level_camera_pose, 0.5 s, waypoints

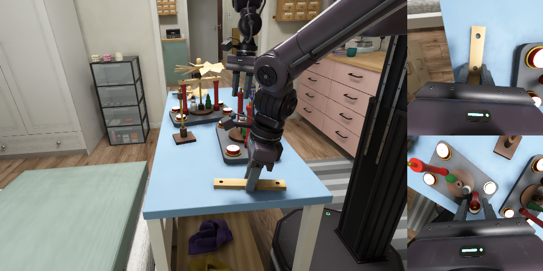R 112 225 762, -12 99 -12, -70 0 71, 35. L 97 357 468, -20 98 3, 10 -1 100, 28. Base. Camera 1193, -2 44 90, 100 4 0
R528556441488599488430500571035 L524589367480598503510499600028 B500500500

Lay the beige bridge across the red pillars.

R528550441487599488430500572032 L524583367479598502509500600018
